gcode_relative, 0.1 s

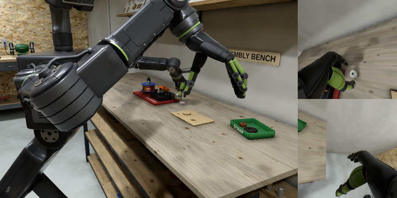R 500 -247 294, 0 0 -100, 100 0 0, 96, tips 15 -12 123, 21 106 124, 4 106 125, -13 107 122, -28 104 102. L 436 578 52, 0 1 -100, -37 -93 -1, 34, tips 15 -12 124, 15 -81 125, 7 -43 74, -10 -41 66, -21 -39 59. Base. Camera 428 -825 435, -13 95 -27, 99 13 -1

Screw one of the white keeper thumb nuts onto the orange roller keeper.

T1 G91 G1 X0.4 Y-0.3 Z-0.2
T2 G91 G1 X0.0 Y-0.1 Z-7.8 A0.0 B0.0 C0.0 S29.4
T2 M100 (thumb) -0.1 -4.9 0.0
T2 M100 (index) -0.7 5.7 -0.3
